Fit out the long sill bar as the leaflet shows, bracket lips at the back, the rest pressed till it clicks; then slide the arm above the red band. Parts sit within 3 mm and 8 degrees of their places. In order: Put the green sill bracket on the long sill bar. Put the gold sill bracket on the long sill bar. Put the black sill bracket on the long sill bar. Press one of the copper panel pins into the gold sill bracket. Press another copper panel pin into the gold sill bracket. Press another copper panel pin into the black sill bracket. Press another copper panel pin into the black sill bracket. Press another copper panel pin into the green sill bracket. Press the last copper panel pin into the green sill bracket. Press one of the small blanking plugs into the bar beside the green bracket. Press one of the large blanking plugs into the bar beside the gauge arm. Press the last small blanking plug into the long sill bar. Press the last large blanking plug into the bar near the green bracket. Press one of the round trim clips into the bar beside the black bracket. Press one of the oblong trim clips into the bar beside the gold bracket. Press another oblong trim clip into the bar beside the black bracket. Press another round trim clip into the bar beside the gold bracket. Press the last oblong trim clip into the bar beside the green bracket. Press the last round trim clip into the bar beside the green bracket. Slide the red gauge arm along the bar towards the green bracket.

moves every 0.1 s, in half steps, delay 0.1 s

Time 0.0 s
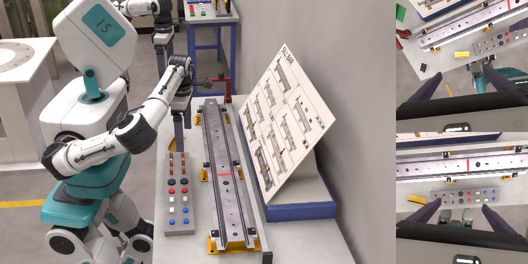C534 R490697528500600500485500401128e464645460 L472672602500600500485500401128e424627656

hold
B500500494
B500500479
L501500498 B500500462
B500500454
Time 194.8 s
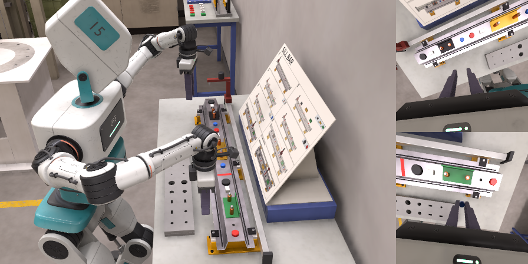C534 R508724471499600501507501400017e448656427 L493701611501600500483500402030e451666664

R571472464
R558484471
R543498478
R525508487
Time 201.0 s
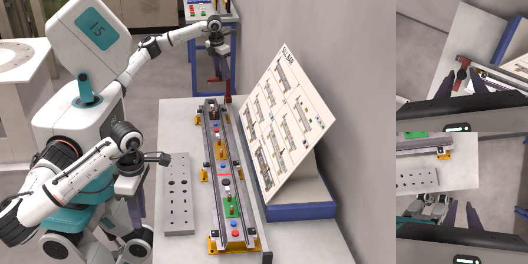C534 R463701439500600500482500402027e403664403 L528711675512599508555500417036e449669666

L501502498500500500470
hold
L501502498
L502502488
L502502473
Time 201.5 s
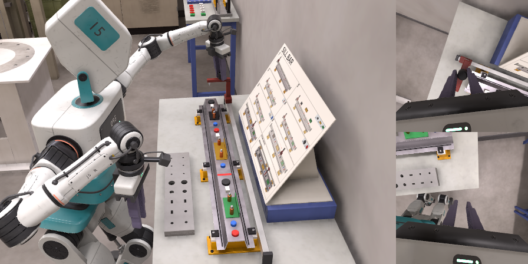C534 R463701439500600500482500402027e403664403 L528711675512599508554500416030e449669666

L502502454
L504502436
L504502417
L505502403e514484490
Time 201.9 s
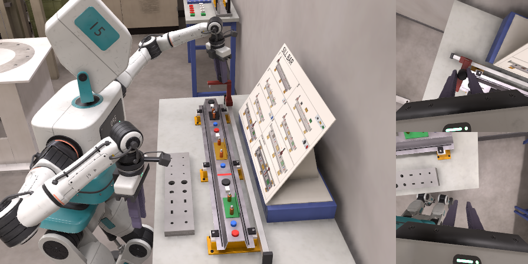C534 R463701439500600500482500402027e403664403 L528711666512599509554501416030e449669666

L505502394e520480485
L506502392e525478481
L506502392496498501500e529474476
L506502392e532476473
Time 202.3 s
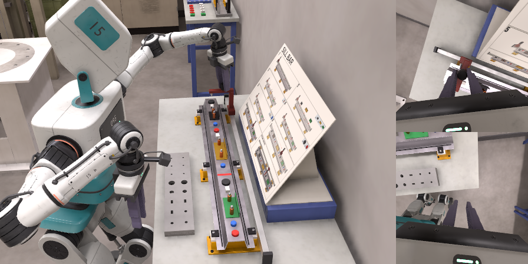C534 R463701439500600500482500402027e403664403 L530711644512599509555501416030e454665663

L506502392
L506502392
L506502392
L506502392
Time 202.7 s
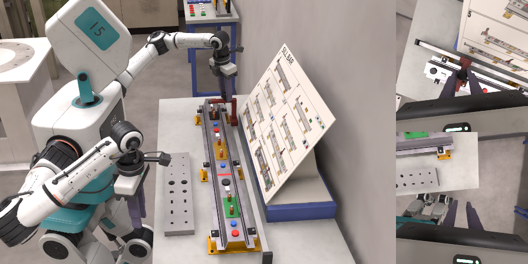C534 R463701439500600500482500402027e403664403 L531711621512599509555501416030e462659655

L506502392e540472448
L505502394e540472442
L505500394e542478438
L506500392e541482433
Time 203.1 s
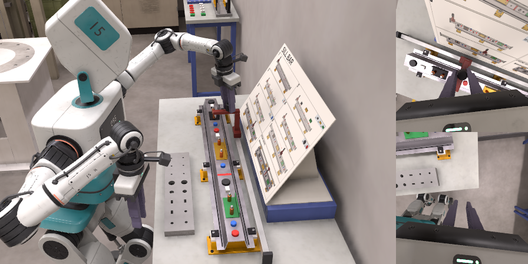C534 R463701439500600500482500402027e404664403 L533711598512599509555501416030e471653644

L507500391e538482428
L506500392
L506500392
L506500392
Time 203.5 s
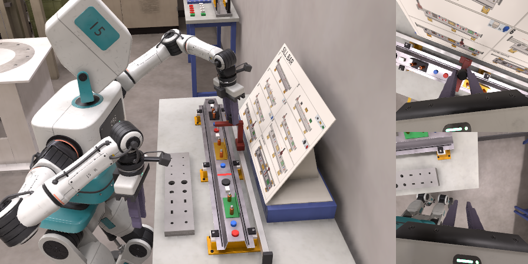C534 R463701439500600500482500402027e403664403 L534711575512599509555501416030e479649628

L507500391
L507500391
L507500391e513496403
L506500392e509502402
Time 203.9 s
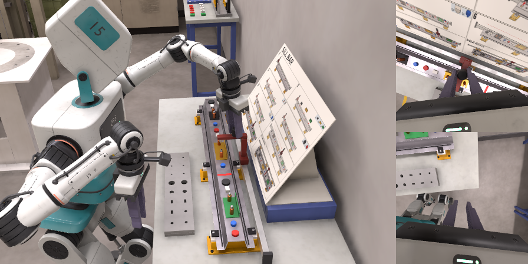C534 R463701439500600500482500402027e403664403 L536711553511599509555501416031e486649608

L506500399e505510407
L505500407
L504500425
L504502444
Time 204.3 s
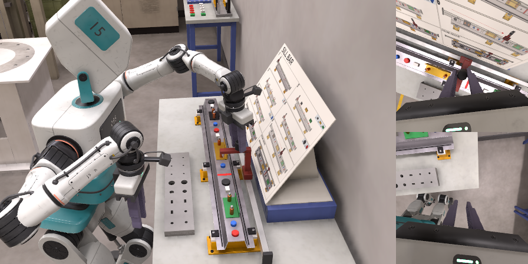C534 R463701439500600500482500402027e404664403 L537711531511599509555501416031e487650587

L502502463
L501502477
L500502487
hold
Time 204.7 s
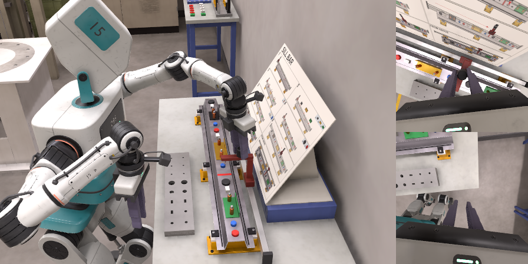C534 R463701439500600500482500402027e403664403 L537711523511599509555501416031e486652578

hold
L499502496498498499540
hold
hold
hold
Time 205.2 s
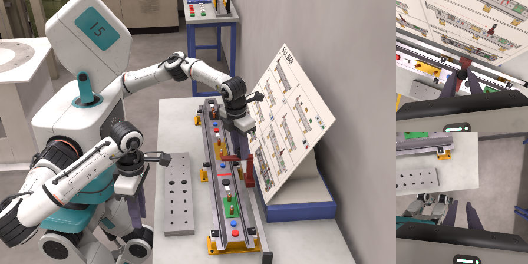C534 R463701439500600500482500402027e403664403 L537711523512599509555501416034e486652577

L504498501
hold
L502496501
L500488500
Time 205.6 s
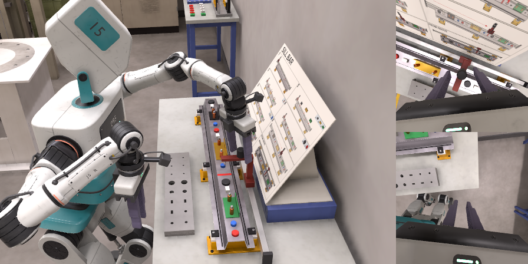C534 R463701438500600500482500402027e403664403 L537711522512599508555500417071e486652578

L497476497
L491460495
L482448496
L470438494
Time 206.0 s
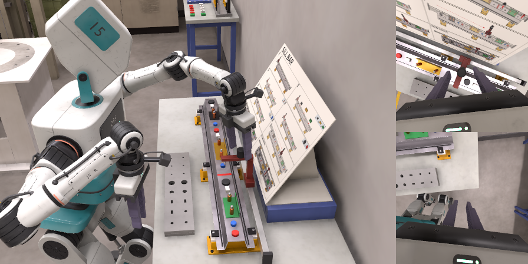C534 R463701438500600500482500402027e403664403 L536706522512599508555500417071e485650576

L458436493
L452448493
L453464495
L463480496
